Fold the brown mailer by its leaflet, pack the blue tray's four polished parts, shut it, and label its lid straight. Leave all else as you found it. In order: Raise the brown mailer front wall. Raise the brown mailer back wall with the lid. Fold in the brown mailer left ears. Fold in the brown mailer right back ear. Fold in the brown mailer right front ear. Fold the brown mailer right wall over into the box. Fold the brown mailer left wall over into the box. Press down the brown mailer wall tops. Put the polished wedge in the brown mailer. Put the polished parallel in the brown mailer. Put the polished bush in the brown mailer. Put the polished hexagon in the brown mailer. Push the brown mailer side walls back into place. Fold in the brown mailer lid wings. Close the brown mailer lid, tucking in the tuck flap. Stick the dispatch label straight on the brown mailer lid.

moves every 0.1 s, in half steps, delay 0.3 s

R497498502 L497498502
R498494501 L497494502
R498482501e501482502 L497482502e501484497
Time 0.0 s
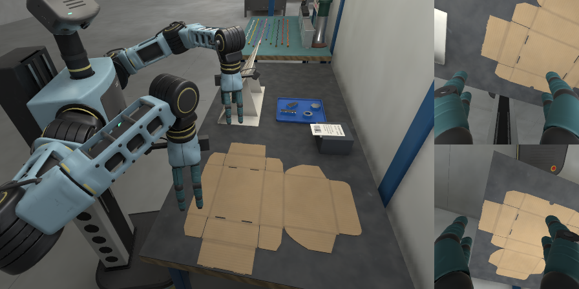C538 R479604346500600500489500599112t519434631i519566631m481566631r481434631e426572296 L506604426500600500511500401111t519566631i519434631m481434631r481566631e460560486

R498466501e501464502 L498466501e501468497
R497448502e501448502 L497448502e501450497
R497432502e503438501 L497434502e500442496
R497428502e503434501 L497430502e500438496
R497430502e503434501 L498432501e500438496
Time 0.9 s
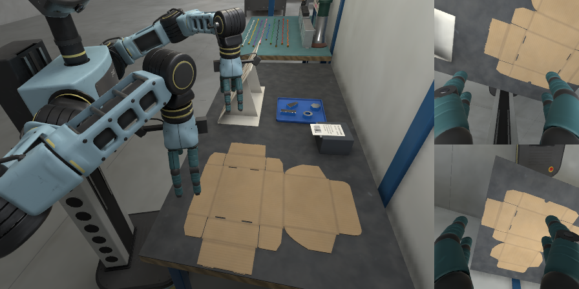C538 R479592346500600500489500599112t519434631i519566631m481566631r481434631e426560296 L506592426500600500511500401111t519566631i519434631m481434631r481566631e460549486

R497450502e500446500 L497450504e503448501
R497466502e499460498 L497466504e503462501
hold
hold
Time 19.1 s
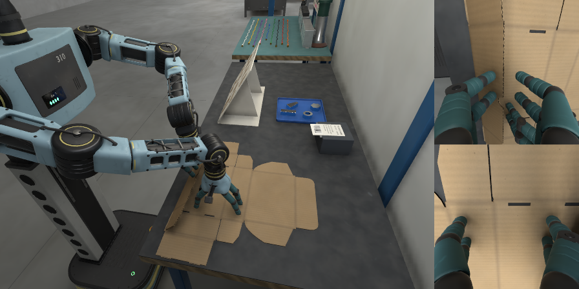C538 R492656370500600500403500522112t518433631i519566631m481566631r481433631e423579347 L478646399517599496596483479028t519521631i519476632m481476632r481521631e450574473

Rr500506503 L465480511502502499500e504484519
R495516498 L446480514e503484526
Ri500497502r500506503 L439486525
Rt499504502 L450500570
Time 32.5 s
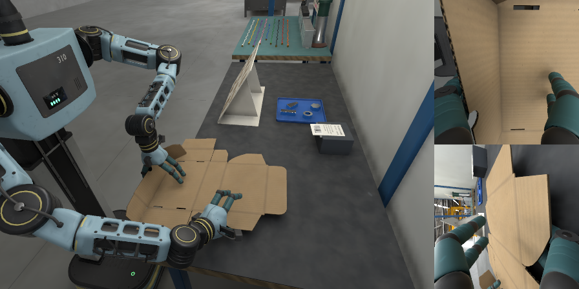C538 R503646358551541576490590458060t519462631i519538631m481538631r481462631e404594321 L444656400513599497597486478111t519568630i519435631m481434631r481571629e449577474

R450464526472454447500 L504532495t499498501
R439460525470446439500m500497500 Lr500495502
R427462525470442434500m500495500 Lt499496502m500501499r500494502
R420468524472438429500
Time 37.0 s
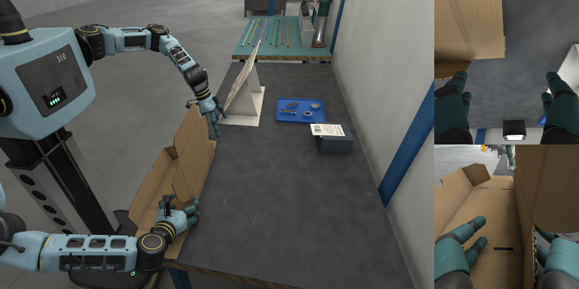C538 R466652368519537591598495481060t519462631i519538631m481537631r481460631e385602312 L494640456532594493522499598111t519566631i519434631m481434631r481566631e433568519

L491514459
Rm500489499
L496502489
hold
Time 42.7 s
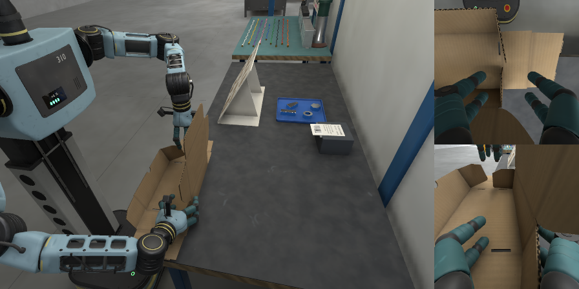C538 R466652368519536591598496481059t519462631i519538631m481537631r481463631e385602312 L465634425500600500521500598060t519539631i519462631m481462631r481538631e445571499

L481576490t500495500i500505500m500505500r500495500
L491572491t500495500i500505500m500505500r500495500
L493558492t500495500i500505500m500505500r500495500
Ri500496500 L496536493t500495500i500505500m500505500r500495500
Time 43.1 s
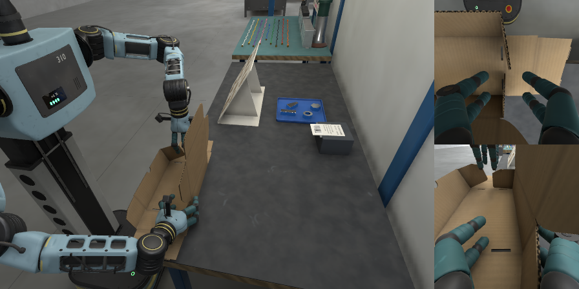C538 R466652368519536591598496481059t519462631i519538631m481537631r481463631e385602312 L463640424500600500518500598048t519530631i519466631m481466631r481533631e445573498

Rr500499500 Lt500494500i500505500m500505500r500495500
Lt500494500i500505500m500505500r500495500
Lt500494500i500505500m500505500r500495500
Lt500494500i500505500m500505500r500495500
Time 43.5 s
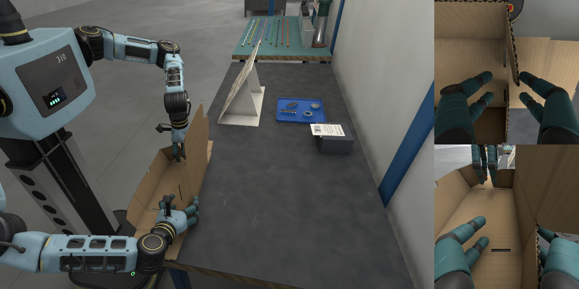C538 R466652368519536591598496481059t519462631i519538631m481537631r481463631e385602312 L462649423500600500518500598037t519525631i519472631m481472631r481528631e445578496

Lt500494500i500505500m500505500r500495500
Lt500494500i500505500m500505500r500495500
Lt500494500i500505500m500505500r500495500
Rr500499500 Lt500494500i500505500m500505500r500495500
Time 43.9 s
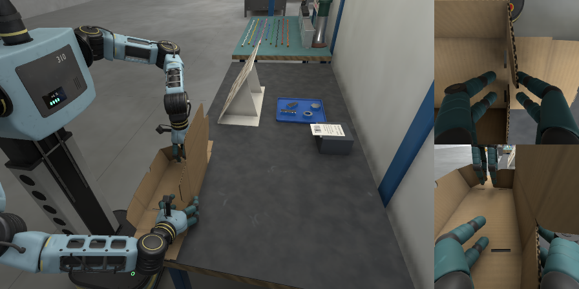C538 R466652368519536591598496481059t519462631i519538631m481537631r481463631e385602312 L462649423500600500518500598024t519518631i519477631m481477631r481523631e445578495

Lt500494500i500505500m500505500r500495500
Rr500498500 Lt500494500i500505500m500505500r500495500
Ri500497500 Lt500494500i500505500m500505500r500495500
Rr500498501 Li500505500m500505500r500495500
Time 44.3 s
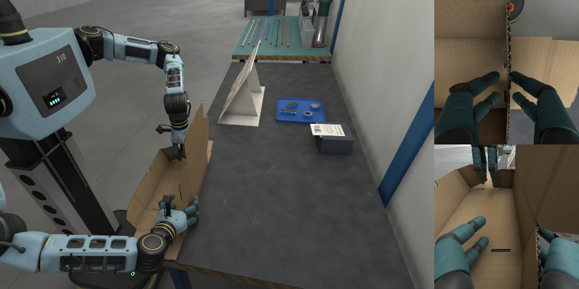C538 R466652368519536591598496481059t519462631i519538631m481537631r481463631e385602312 L462649423500600500518500598011t519511631i519483631m481483631r481517631e445578496

Li500505500m500505500r500495500
Li500501500m500505500r500495500
Lt500499499m500505500r500495500
L498508501i500499499m500505500r500495500
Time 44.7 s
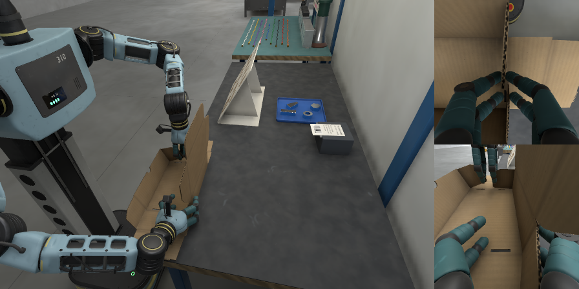C538 R466652368519536591598496481060t519462631i519538631m481537631r481462631e385602312 L462649423500600500518500598001t519505632i519488631m481488631r481512631e445578496

L498518501t500496498i500506498m500503498r500497498
L498526501t500492496i500513495m500510495r500491495
L501530502t500488494i500519492m500516491r500484491
Ri500498499r500497500 L499532503t500488494i500519491m500517491r500483491
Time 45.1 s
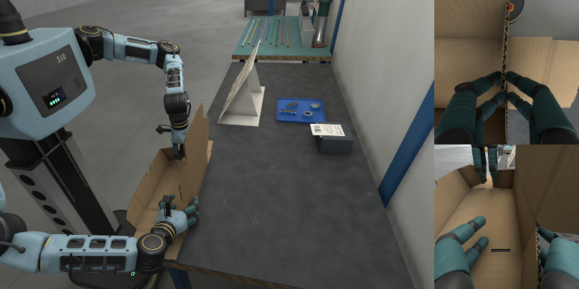C538 R466652368519536591598496481059t519462631i519538631m481537631r481463631e385602312 L462649423500600500518500598001t519505631i519487631m481492632r481508632e445578496

Ri500500499r500496500 L499536503m500516492r500484492
L497542504
L497544504
Ri500501500 L495538503
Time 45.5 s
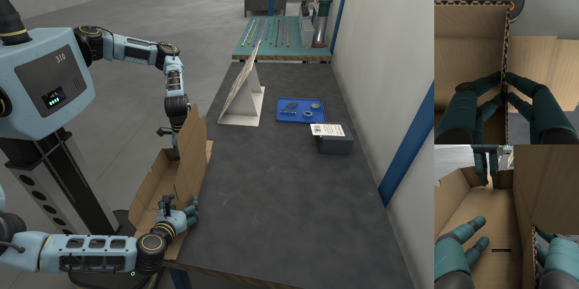C538 R465652368519536591598496481058t519462631i519536631m481537631r481464631e385602312 L462652422501600500518500598000t518503630i519489631m481494630r481507630e444580495

Rr500495501
Ri500502501
hold
hold
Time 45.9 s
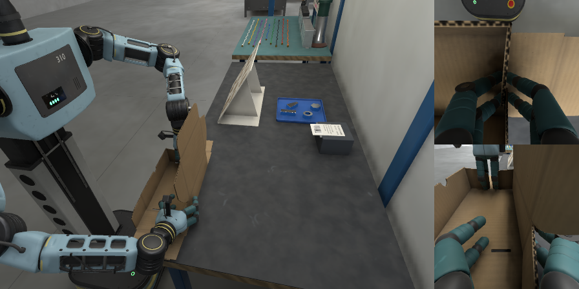C538 R466652368519536591598496481058t519462631i519537630m481537631r481463631e385602312 L463655422501600499517500598000t518503630i519489631m481494630r481507630e444581494

R512496500t500489500i500511500m500512500r500481500
R522484494500502500500t500477500i500523500m500524500r500466497
R532482475506500506500t500475500i500526500m500527500r500457493
R532482455513500511500r500473495
R521484443508498507500t500492500m500510499r500495500
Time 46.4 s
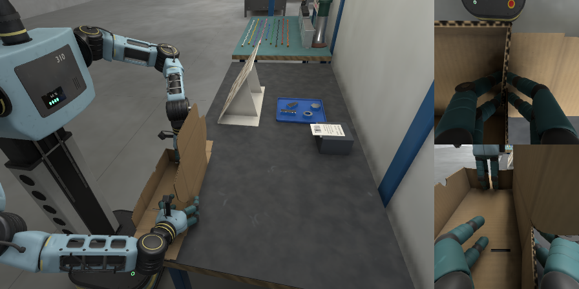C538 R466652367519537591598496481070t519457631i519543631m481542632r481458632e385602313 L463655422501600499517500598000t518503630i519490630m481494630r481507630e444581494

R505482435497496495500t500497500r500507503
R492476417478494478500r500509504e486466459
R486470398463488463500r500506502
R492472404447474454500
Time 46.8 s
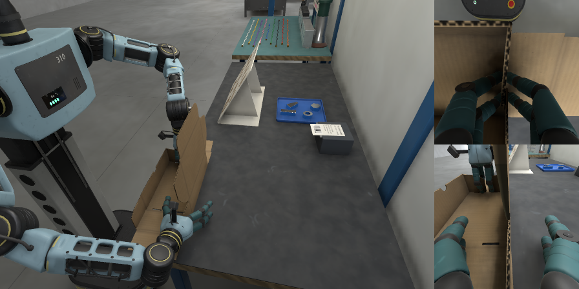C538 R470649361517533593598500482112t519434631i519565631m481566632r481426628e390601315 L463655422501600499518500598000t518503630i519490630m481494630r481507630e444581494

R502478426436458451500
R512486452428448453500
R518490467423442453500
R519494473422440454500
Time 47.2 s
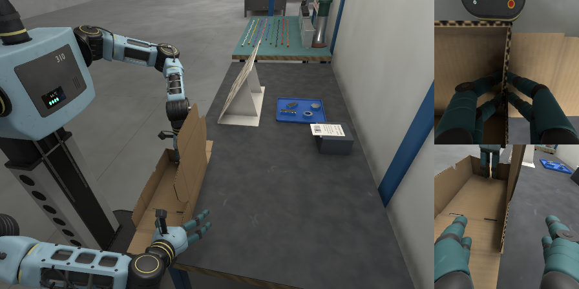C538 R469645346517548586597479492112t519434631i519566631m481566631r481434631e387595308 L463655422501600500517500598000t518503630i519490630m481494630r481507630e444581494

R520494475422440454500
R521494477422440454500
R520494478422440454500
R520496478422440454500
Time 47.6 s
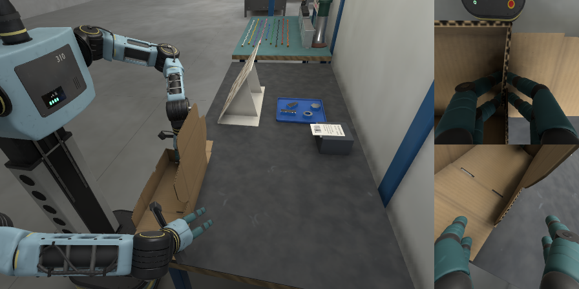C538 R471645340510576565585460534112t519434631i519566631m481566631r481434631e390588305 L463655422501600500517500598000t518503630i519490630m481494630r481507630e444581494

R518496479422440454500
R518498479422440454500
R515500482424442455500e492480486
R509508488436448467500
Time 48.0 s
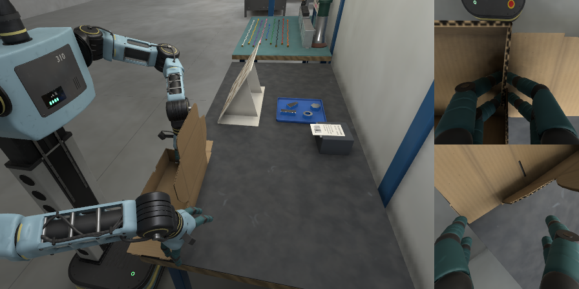C538 R474645335515594532557465574112t519434631i519566631m481566631r481434631e392583303 L463655422501600500517500598000t518503630i519490630m481494630r481507630e444581494

R495518496450460480500
R462520510467474491500
R428516520
R409510535
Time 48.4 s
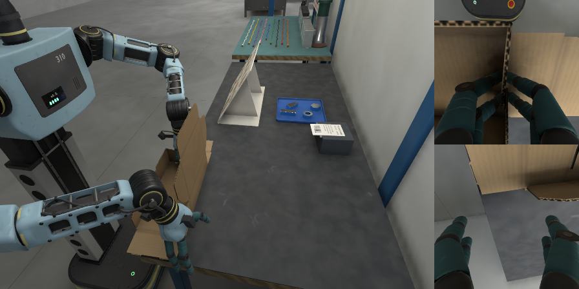C538 R476645331531595502526490596112t519434631i519566631m481566631r481434631e390580301 L463655422501600499517500598000t518503630i519490630m481494630r481507630e444581494

R407504547
R415502566
R427500578
R446500588i500501499
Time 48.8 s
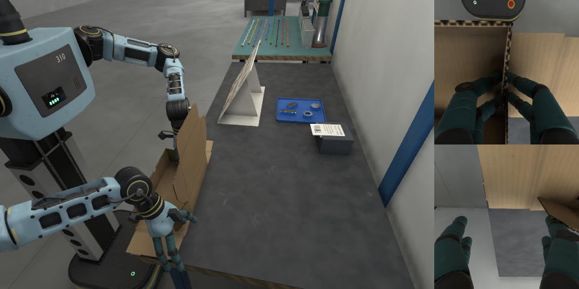C538 R467648334534594494518500598112t519434631i519566631m481566631r481434631e386580298 L462655422501600500518500598000t518503630i519490630m481494630r481507630e444581494

R467500592i500502499
R493500589
R514500586i500505498m500504498
R533500571m500510496
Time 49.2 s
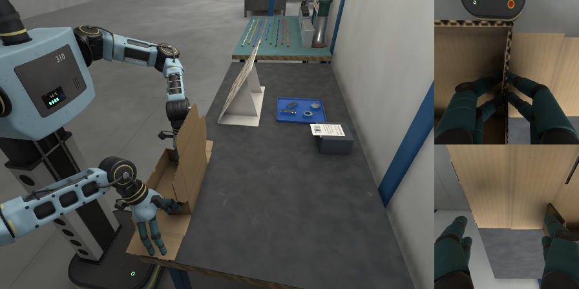C538 R456648346534594494518500598112t519434631i519563632m481565632r481434631e382581297 L462655422501600500518500598000t518503630i519490630m481494630r481507630e444581494

R541500553i500501500m500508497
R534500532m500507497
hold
Ri500499500
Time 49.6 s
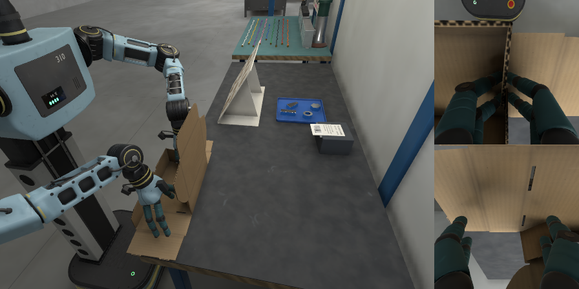C538 R458648358533594494518500598112t519434631i519567631m481564632r481434631e389586303 L462655422501600500518500598000t518503630i519490630m481494630r481507630e444581494

R501496502500500500500
R497480502m500500499
R485458502500500504500m500499500e502478487
R459432493501500511500 Le502502495
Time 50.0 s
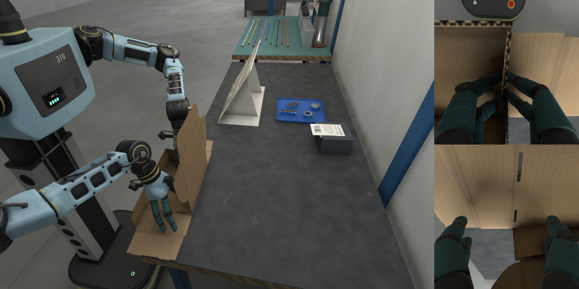C538 R461648361533594494517500598112t519434631i519566631m481569630r481434631e394587306 L462655422501600500518500598000t518503630i519490630m481494630r481507630e444581494

R430416477503500517500m500499501
R396434453503500526500m500498501
R368462432504500532500t500502500i500499500m500496501r500501500
R350486421505500538500t500506502i500491503m500489504r500508503
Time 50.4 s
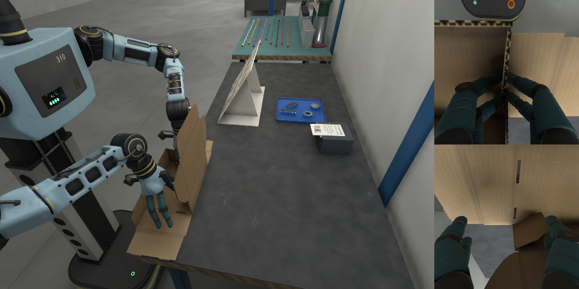C538 R457641360531595495517500598112t519434631i519566631m481568630r481434631e393585305 L462655422501600499518500598000t518503630i519490630m481494630r481507630e444581494

R348502420505500538500t500504500i500495500m500494501r500504500
R359528432506500536500t500503499r500503499
R382554449505500529500t500502499i500498499m500498499
R420570472503500521500t500503499i500498499m500498499r500502499
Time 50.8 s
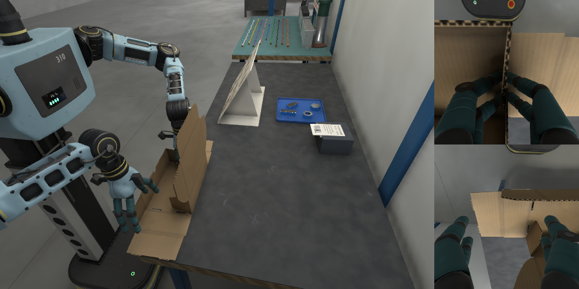C538 R437635350516599497517500598109t519437632i519562632m481562632r481438632e381577296 L462655422501600499518500598000t518503630i519490630m481494630r481507630e444580494

R461570492t500504501i500493501m500494501r500506501
R512550500t500512502i500482503m500482503r500518503
R553528505t500504501i500495501m500495501r500506501
R581512510t500498499i500504499m500504499r500497499
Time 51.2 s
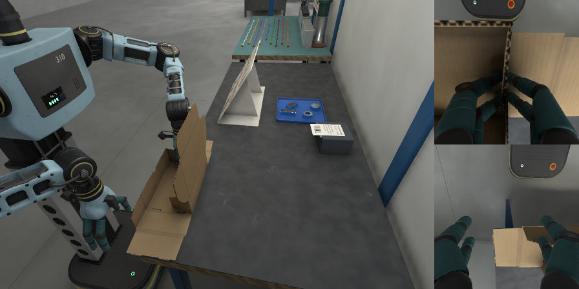C538 R420643343502600500517500598102t519441631i519559631m481559631r481440631e366572290 L462655422501600500518500598000t518503630i519490630m481494630r481507630e444580494

R594504521
R597500535500500500500i500507498m500509497
R595498550m500507497e591530543
R580498565m500506498
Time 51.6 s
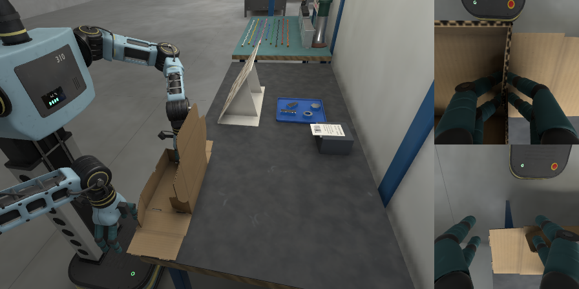C538 R427648343500600500517500599092t519445632i519553632m481553633r481446632e371576292 L462655422501600500518500598000t518503630i519490630m481494630r481507630e444580494

R563500575m500505498
R536500581
R514500582m500501500
R491500574i500503500m500498501
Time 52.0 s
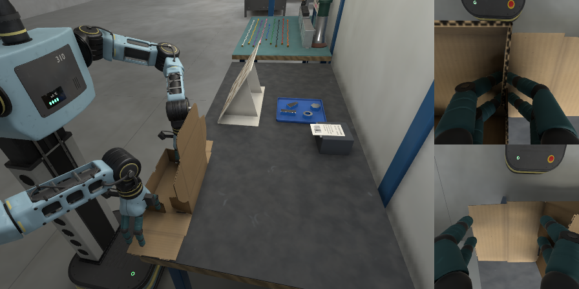C538 R441648351499600500517500598099t519442631i519558631m481559631r481442631e385581299 L462655422501600500518500598000t518503630i519490630m481494630r481507630e444580494

R477498561i500504500m500497502
R477498540m500497501
Ri500503499
hold
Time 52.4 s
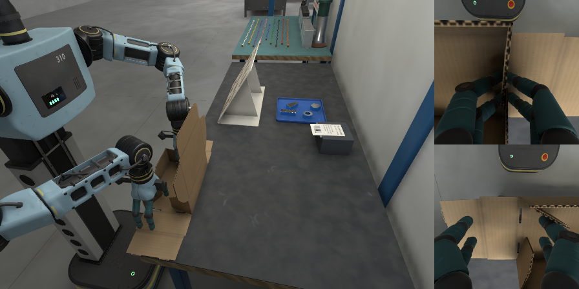C538 R444648362499600500517500598098t519442631i519556631m481560630r481442631e394585305 L462655422501600500518500598000t518503630i519490630m481494630r481507630e444580494

R497498504i500502499
R501482502
R504460500i500503499
R515428489
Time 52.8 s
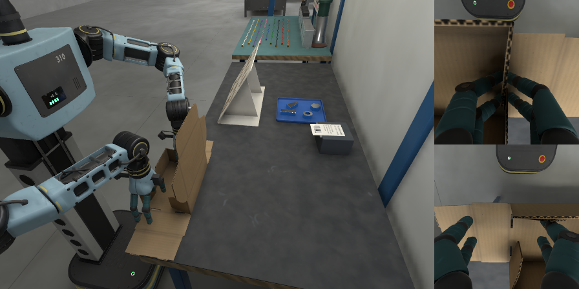C538 R441648366500600500517500598099t519442631i519558631m481558631r481442631e394586306 L462655422501600500518500598000t518503630i519490630m481494630r481507630e444580494

R524410477
R534424467
R536452462i500499500
R527478471i500498501
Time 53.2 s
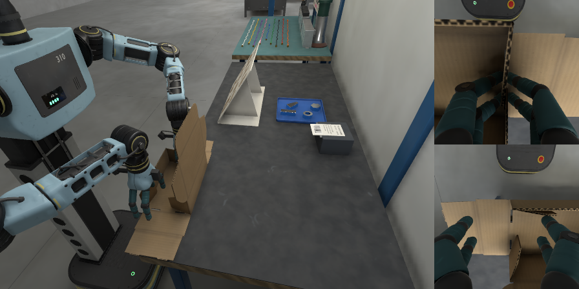C538 R442641365500600500517500598101t519442631i519560631m481558631r481442631e395585306 L462655422501600500518500598000t518503630i519490630m481494630r481507630e444580494

hold
hold
hold
hold
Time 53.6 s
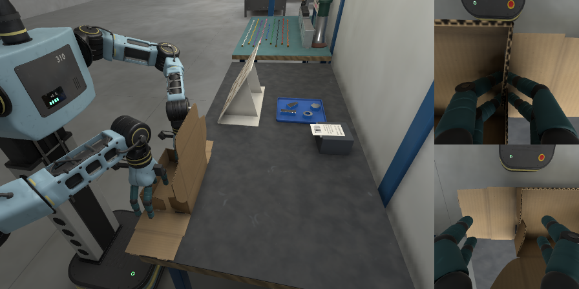C538 R447633360500600500517500599101t519442631i519559631m481558631r481442631e396581304 L462655422501600500518500598000t518503630i519490630m481494630r481507630e444580494

hold
hold
R503502501
hold
hold
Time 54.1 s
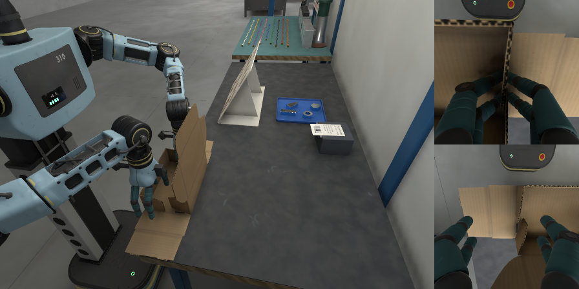C538 R448633359500600500517500598100t519442631i519558631m481558631r481442631e396580304 L462655422501600500518500598000t518503630i519490630m481494630r481507630e444580494

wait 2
L494516506
L493512504
L493506504
L496500505
L500500504501502502500
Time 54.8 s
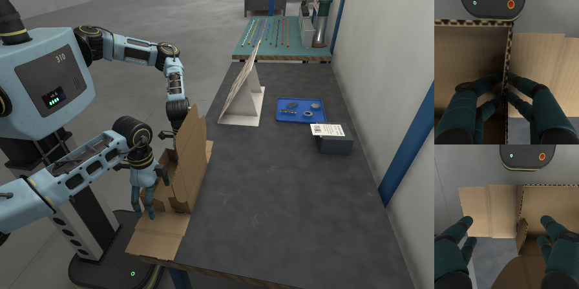C538 R448633359500600500517500598100t519442631i519558631m481558631r481442631e396580304 L462655422501600500518500598000t518503630i519490630m481494630r481507630e444580494

L508500502
L515502498500504500500
L520502495500504500500
L517508497
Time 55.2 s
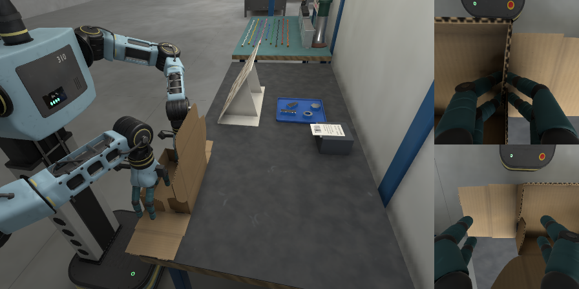C538 R448633359500600500517500598100t519442631i519558631m481558631r481442631e396580304 L462655422500600500518500598000t518503630i519489631m481494630r481507630e444580494

L511514499
L504520500
L501524502
hold
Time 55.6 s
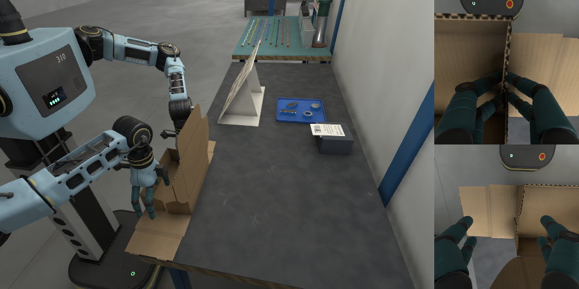C538 R448633359500600500517500598100t519442631i519558631m481558631r481442631e396580304 L465655422500600500520500598000t518503630i519489631m481494630r481507630e445580493

hold
hold
R503502501
L501522502
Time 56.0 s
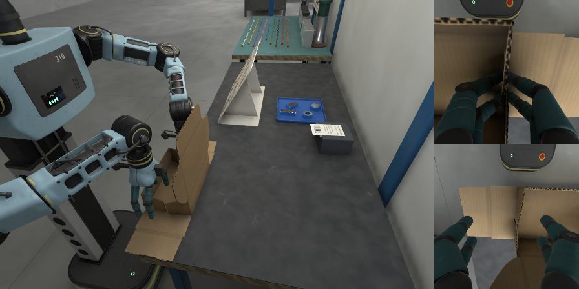C538 R448633360500600500517500598100t519442631i519558631m481558631r481442631e396580304 L465655422501600500520500598000t518503630i519489630m481494630r481507630e445580493

hold
R499502498
R486504487504502500500 L501522502501500497500
R466510471510506497500 L501520502499500494500
R434518443519510496500 L501520502499500489500
R402528420527514494500 L501520502498500488500
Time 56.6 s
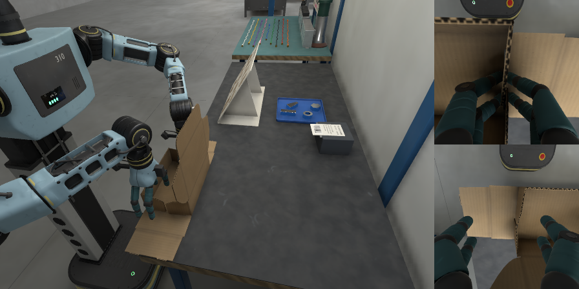C538 R448633359500600500517500598100t519442631i519558631m481558631r481442631e396580304 L465655422500600500520500598000t518503630i519490630m481494630r481507630e445580493

R380532400533518493500 L501520502499500487500
R367540394536518491500 L501520502498500488500
R371556396540520489500 L501520502499500489500
R383578405543520487500
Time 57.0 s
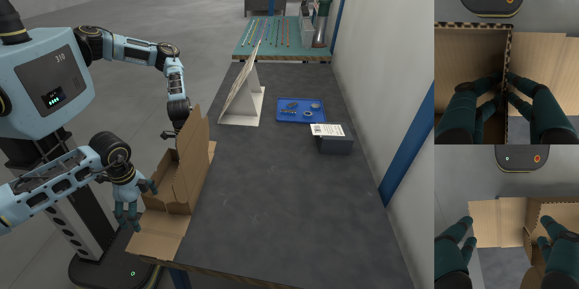C538 R437636351503599510523489597100t519442631i519558631m481558631r481442631e383579297 L465655422504600499521501598000t518503630i519490630m481494630r481507630e445580494

R412612425544522484500
R443642443545522482500 L503522501500498496500
R465664458543522483500
R480666465539520483500
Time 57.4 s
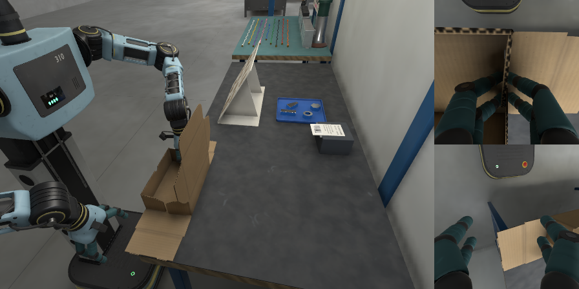C538 R417646336510594532530467589100t519442631i519558631m481558631r481442631e353563289 L465655422508600498521500598000t518503630i519490630m481494630r481507630e444580495

R510634469526516485500
R539590471515512489500
R558548477e539550508
R562518484
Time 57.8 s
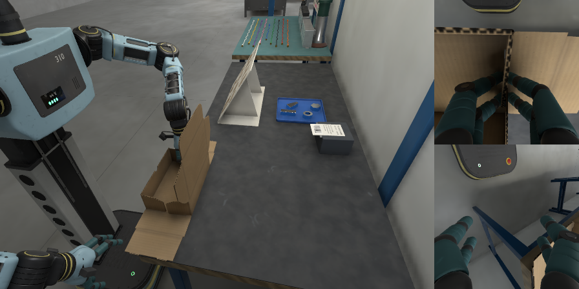C538 R412669331522582552535443574100t519442631i519558631m481558631r481442631e350565289 L465655422508600498521500598000t518503630i519490630m481494630r481507630e444580495

R547486490
R528458496500500500500t500501500m500499500
R515434503498496501500t500505501i500494501m500493501r500506501
R512420509498492501500t500503500i500497500m500497500r500503500
